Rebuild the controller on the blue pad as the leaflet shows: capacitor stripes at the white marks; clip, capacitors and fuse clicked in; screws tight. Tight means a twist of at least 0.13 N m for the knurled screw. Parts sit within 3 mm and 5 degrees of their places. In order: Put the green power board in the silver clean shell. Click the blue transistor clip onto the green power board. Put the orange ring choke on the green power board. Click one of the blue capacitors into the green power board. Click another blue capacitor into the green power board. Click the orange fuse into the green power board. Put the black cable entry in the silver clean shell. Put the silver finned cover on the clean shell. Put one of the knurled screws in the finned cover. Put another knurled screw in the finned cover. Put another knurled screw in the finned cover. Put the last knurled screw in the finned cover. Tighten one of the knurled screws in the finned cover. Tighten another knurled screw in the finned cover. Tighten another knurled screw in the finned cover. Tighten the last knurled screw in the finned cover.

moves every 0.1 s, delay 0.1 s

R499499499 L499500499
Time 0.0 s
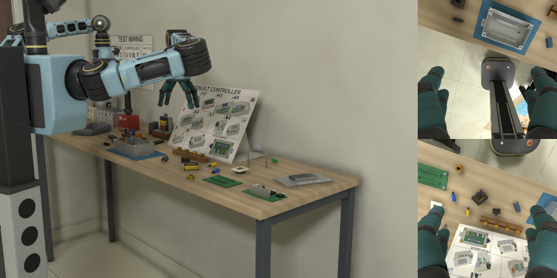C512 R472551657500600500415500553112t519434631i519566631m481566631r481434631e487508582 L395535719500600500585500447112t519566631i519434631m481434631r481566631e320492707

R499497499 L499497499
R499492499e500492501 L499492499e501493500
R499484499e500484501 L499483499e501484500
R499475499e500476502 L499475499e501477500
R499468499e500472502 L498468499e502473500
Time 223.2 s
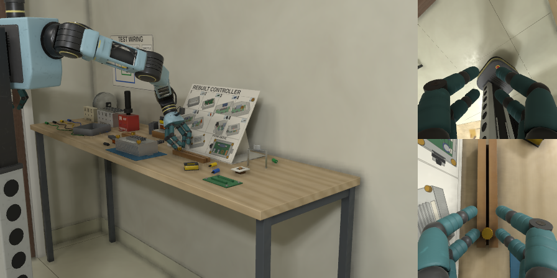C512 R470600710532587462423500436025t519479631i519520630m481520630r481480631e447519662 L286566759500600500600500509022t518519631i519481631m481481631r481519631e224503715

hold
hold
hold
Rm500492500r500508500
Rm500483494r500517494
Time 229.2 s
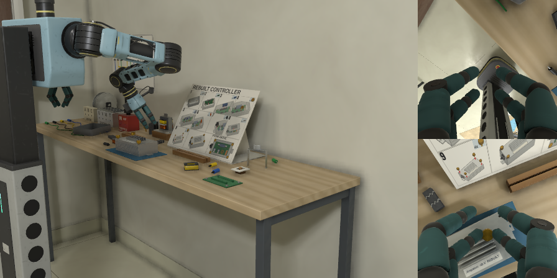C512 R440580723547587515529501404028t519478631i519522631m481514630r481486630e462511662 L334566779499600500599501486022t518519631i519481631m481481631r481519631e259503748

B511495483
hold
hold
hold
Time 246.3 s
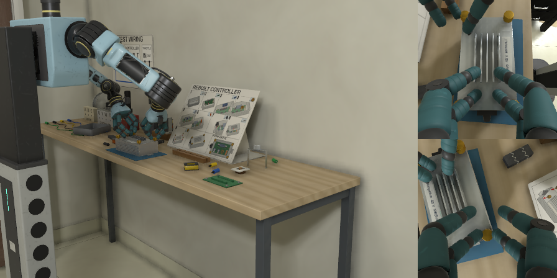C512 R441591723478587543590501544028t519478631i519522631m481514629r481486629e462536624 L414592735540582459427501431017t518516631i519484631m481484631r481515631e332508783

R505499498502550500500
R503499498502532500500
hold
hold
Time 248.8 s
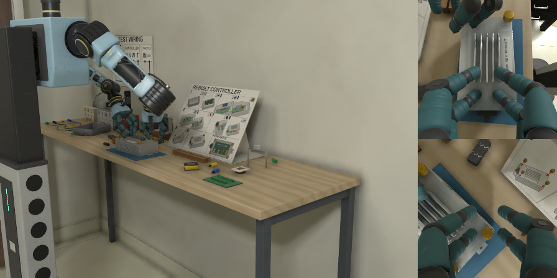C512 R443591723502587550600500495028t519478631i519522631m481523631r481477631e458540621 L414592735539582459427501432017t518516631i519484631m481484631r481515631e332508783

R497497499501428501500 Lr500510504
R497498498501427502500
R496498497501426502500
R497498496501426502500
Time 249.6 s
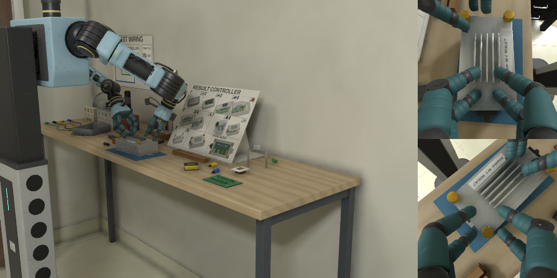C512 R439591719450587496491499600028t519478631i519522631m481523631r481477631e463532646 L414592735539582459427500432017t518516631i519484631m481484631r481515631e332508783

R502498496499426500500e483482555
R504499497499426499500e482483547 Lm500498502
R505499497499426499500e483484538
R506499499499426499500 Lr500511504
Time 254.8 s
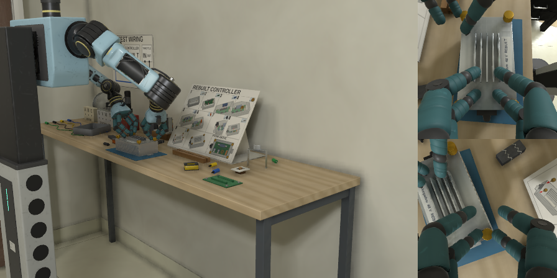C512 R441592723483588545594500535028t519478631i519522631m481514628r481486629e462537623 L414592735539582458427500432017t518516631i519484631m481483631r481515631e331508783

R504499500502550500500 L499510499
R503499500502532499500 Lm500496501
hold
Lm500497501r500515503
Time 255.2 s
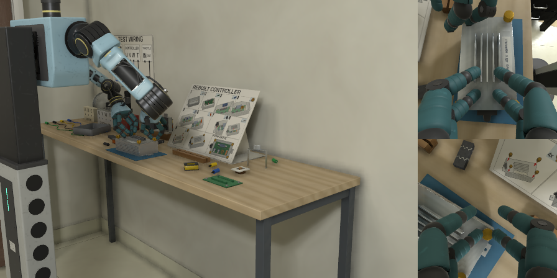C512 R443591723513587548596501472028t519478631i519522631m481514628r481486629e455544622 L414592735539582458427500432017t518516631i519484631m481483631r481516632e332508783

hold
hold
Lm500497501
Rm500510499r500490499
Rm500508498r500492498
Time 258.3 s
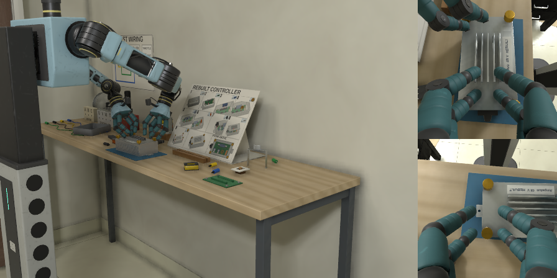C512 R440591717468587462422499562028t519478631i519522631m481523631r481477631e459527663 L414592735539582459427500432017t518516631i519484631m481484631r481517631e332508783

R506499500499425499500
R506499501500425499500e497485514
R505499501500424499500e504483507 Lr500511504
R505499502500424499500
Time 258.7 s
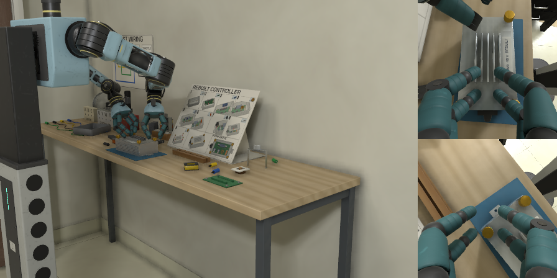C512 R443591716508587452402499481028t519478631i519522631m481523631r481477631e455523671 L414592735539582459427500432017t518516631i519484631m481483631r481516631e332508783

R504500503500425499500
R503501504500426499500 Lm500500501
R502501504499428499500 Lr500511504
R501502503499438499500
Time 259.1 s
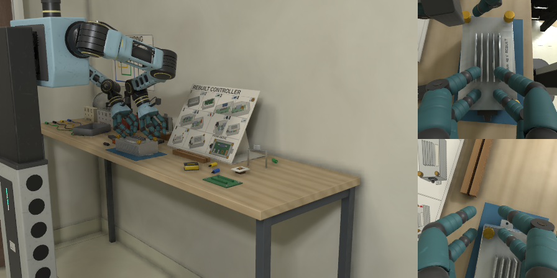C512 R446590718543587477451501413028t519478631i519522631m481523631r481477631e459517670 L414592735539582459427500432017t518516631i519484631m481483631r481516631e332508783

R500502502499452500500 Lr500510504
R499501501500470500500
hold
Lm500500499r500510503
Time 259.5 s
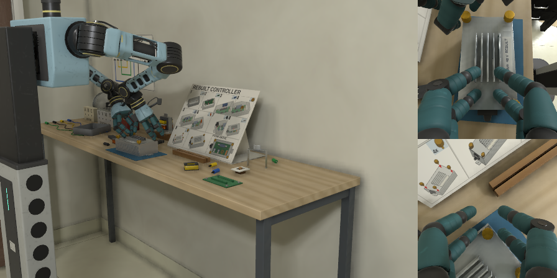C512 R446591720550586505511500401028t519478631i519522631m481523631r481477631e465511665 L414592735539582459427501432017t518516631i519484631m481483632r481516632e331508783

hold
hold
Lm500501500
Rm500491501r500510500
Rm500483494r500517494
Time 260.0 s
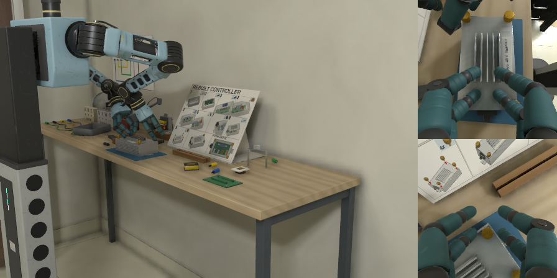C512 R446591720550586508515500401028t519478631i519522631m481523631r481477631e465511665 L414592735539582458427500432017t518516631i519484631m481483631r481516631e332508783

Rm500483494r500517494
Rm500483493r500517493 Lm500501500
R500500500m500483493r500517493
R500500500 Lm500502500
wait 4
R500500499500512500500 Lr500510503
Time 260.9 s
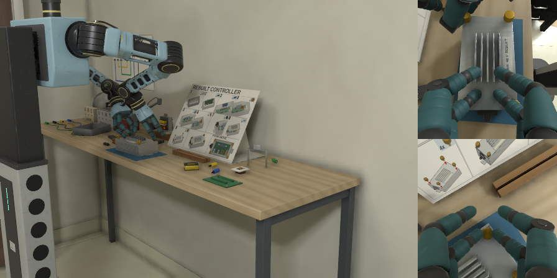C512 R446591720550586508515500401028t519478631i519522631m481514630r481486630e465511665 L414592735539582459427500432017t518516631i519484631m481484631r481516631e332508783

R500500498500525500500
R500500497500544500500e485514516
R499500496500559501500
R498500496500569501500
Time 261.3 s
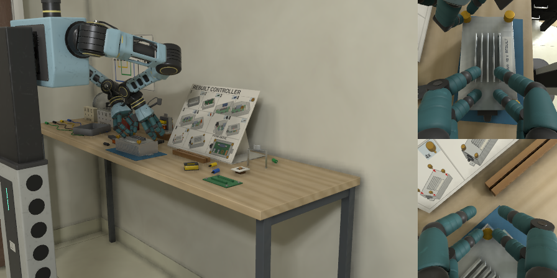C512 R446591719550587496491501400028t519478631i519522631m481515630r481486630e463514667 L414592735539582459427500432017t518516631i519484631m481484631r481516631e332508783

R497500496499573500500
R496501496499575500500 Lm500501500
R495501497499575500500
R495501498500575500500e494513498
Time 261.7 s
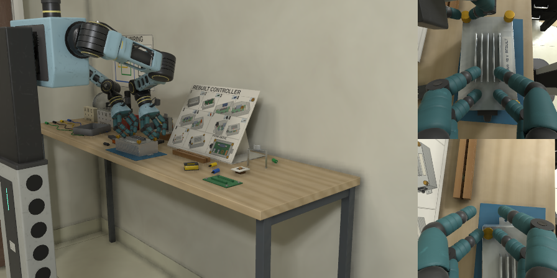C512 R445591717531587461421500438028t519478631i519522631m481515630r481487630e456521671 L414592735539582459427501432017t518516631i519484631m481484631r481516631e332508783

R495500499500574500500e500511492
R495500500500574500500e507511484
R495501502500575500500e512513475 Lr500509503
R496501503500575500500e516514466
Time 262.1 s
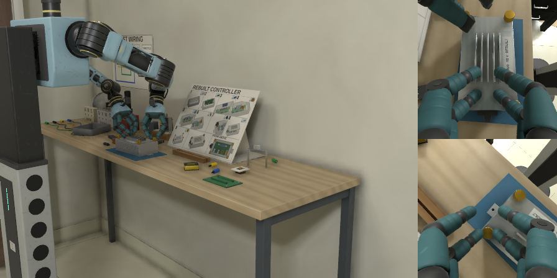C512 R442591716490587451402500519028t519478631i519522631m481515630r481486630e456525669 L414592735539582459427501432017t518516631i519484631m481484631r481517631e332508783

R496501504500575501500e518515456
R498500504500575501500
R499500505500575501500
R500501505500575501500
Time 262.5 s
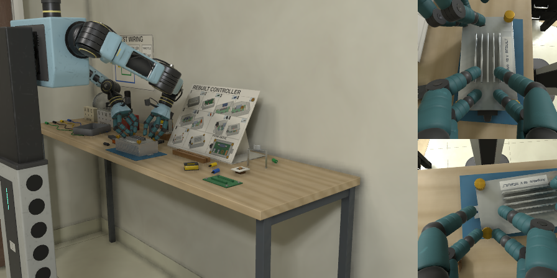C512 R440591718460587471442500581028t519478631i519522631m481514630r481486630e461530656 L414592735540582459427501432017t518516631i519484631m481484631r481516631e331508783

R501501505500575501500 Lm500501500
R502501505500575501500 Lm500501500
R503501504501575501500e501504443 Lm500500499
R504501503501574501500 Lm500499500r500509504
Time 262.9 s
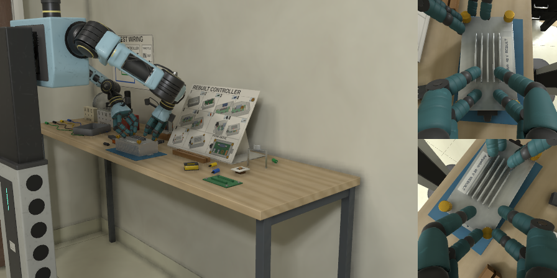C512 R440591721454587517535501594028t519478631i519522631m481514630r481486630e464534636 L414592735540582459427501432017t518516631i519484631m481484631r481516631e331508783

R504500503502574500500 Lm500500501
R504500502502574500500 Lm500500501
R504500502502572500500
R504500501502563500500
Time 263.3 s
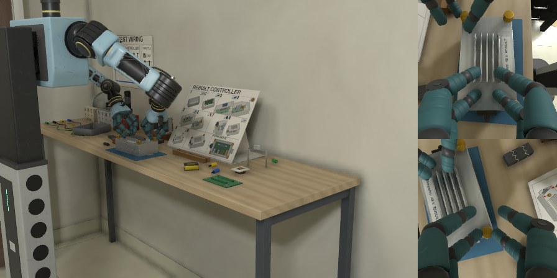C512 R442592722483588545594500535028t519478631i519522631m481514630r481486630e462536622 L414592735539582459427500432017t518516631i519484631m481484631r481516631e332508783

R503499501502550500500
R502499501502531499500
hold
hold
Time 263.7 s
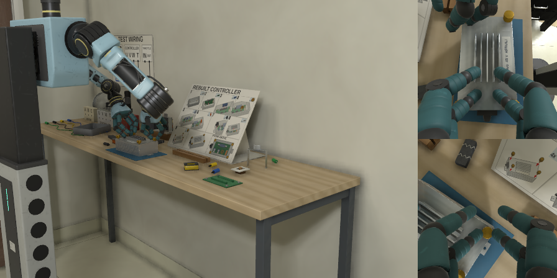C512 R443591722512587548597501475028t519478631i519522631m481514630r481486630e455544622 L414592735539582459427500432017t518516631i519484631m481484631r481516631e332508783

hold
hold
hold
Rm500510499r500490499
R501500501500500500500m500508498r500492498
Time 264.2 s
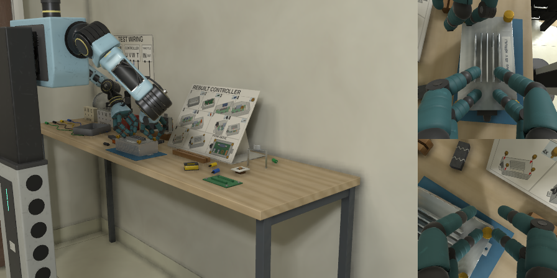C512 R443591722515587548595500470028t519478631i519522631m481514630r481486630e454545622 L414592735539582459427500432017t518516631i519484631m481484631r481516631e332508783

hold
Rm500508500r500492500 Lr500510504
Rm500503502r500497502
Rr500499502 Lr500510503
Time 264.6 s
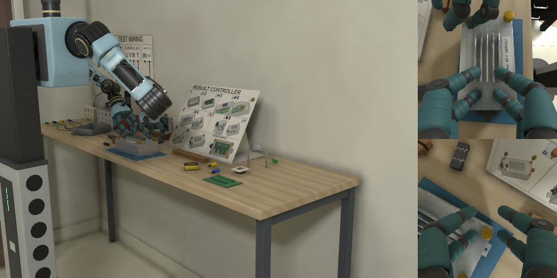C512 R444591723515587548595500470028t519478631i519522631m481523628r481477628e454545623 L414592735539582459427500432017t518516631i519484631m481484631r481516631e332508783

Rm500499502r500501502
Rr500502501
hold
Lm500499500
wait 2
R498500500500488500500
R497499500500475500500 Lr500510504
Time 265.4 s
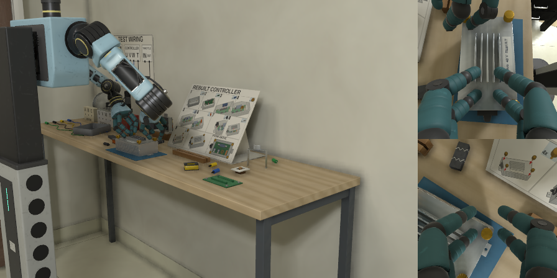C512 R444591723515587548595500470028t519478631i519522631m481523631r481478631e454545622 L414592735539582459427500432017t518516631i519484631m481484631r481516631e332508783

R496499500500456500500
R496498499500441500500
R496498499500431500500
R497497498501427501500
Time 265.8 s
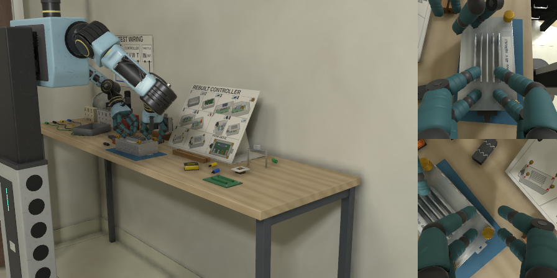C512 R442591723495587549599500511028t519478631i519522631m481523631r481478631e459539621 L414592735539582459427500432017t518516631i519484631m481484631r481516631e332508783

R497498498501425502500
R496497497501425502500 Lm500499501
R496497496500424502500
R497498496500424502500
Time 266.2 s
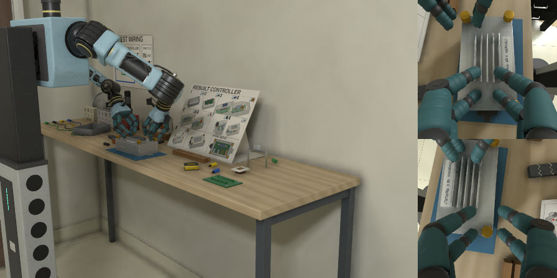C512 R440591721461587529558499582028t519478631i519522631m481523631r481478631e464534630 L414592735539582459427500432017t518516631i519484631m481484631r481516631e332508783

R498498495500424502500
R499498495499424501500e489485565
R501498495499424500500e485482563
R503498496499424499500e482482558
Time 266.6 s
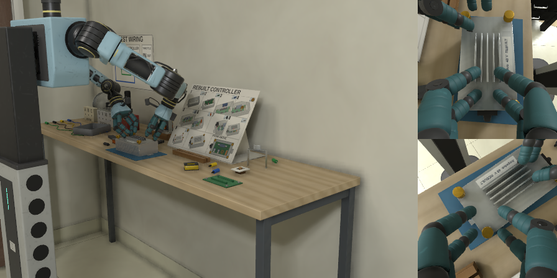C512 R439591719451587489475499597028t519478631i519522631m481523631r481478631e463531650 L414592735539582459427500432017t518516631i519484631m481484631r481516631e332508783

R504499496499424499500e481483549
R505499497499425499500
R506499498499425499500
R506499500499424499500
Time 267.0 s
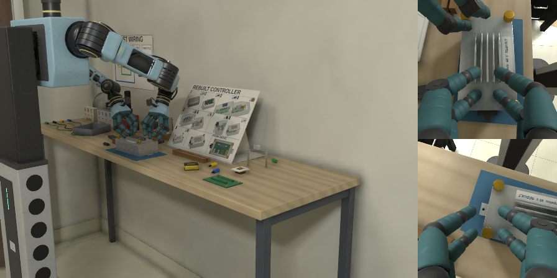C512 R441591716477587456410499544028t519478631i519522631m481523631r481478631e458526666 L414592735539582459427500432017t518516631i519484631m481484631r481516631e332508783

R506499501499424499500 Lm500498501r500510504
R505499502499424499500e503484506
R505500503500425499500e509482501
R504500503500425499500e514480495
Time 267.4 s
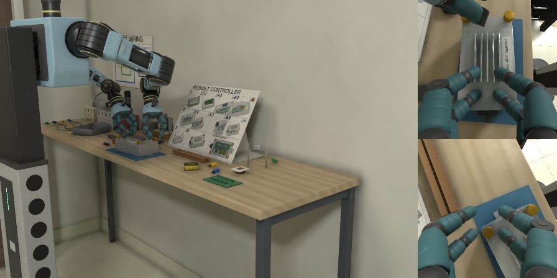C512 R444591717519587455408500460028t519478631i519522631m481523631r481478631e456522672 L414592735539582458427500432017t518516631i519484631m481484631r481516631e332508783

R503501503499426499500e517479490
R502502504499428499500
R501502504499438500500
R500502503499452500500
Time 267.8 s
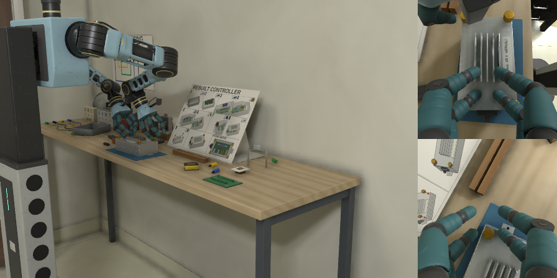C512 R446591719548587486471501404028t519478631i519522631m481523631r481478631e461515669 L414592735539582458427500432017t518516631i519484631m481484631r481516631e332508783

R500501502500470500500 Lr500511504
hold
R500500500
hold
